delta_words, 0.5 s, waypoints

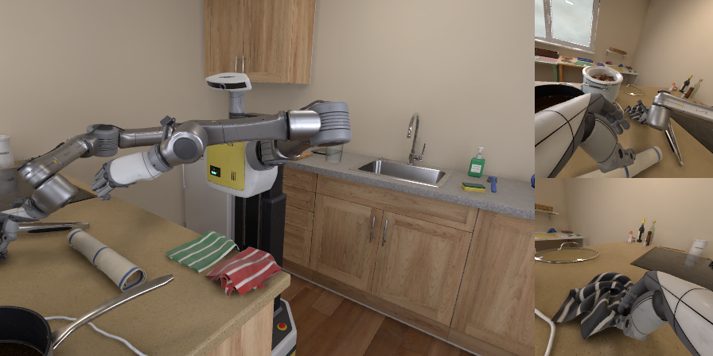R -713 458 760, -29 88 -37, -91 -12 41, 0, tips 18 44 132, 24 59 134, 7 61 134, -11 58 132. L -361 248 739, -52 64 57, 74 0 68, 34, tips 15 -26 134, 25 -76 135, 7 -76 135, -11 -76 131. Base. Camera 1400, 1 28 96, 100 -4 0

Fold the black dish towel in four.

R right 1 up 24 away 2 close 1t500508497i499495498m500497499r500500500 L right 0 close 1t500501500i500500500m500500500r500500500 B501500500
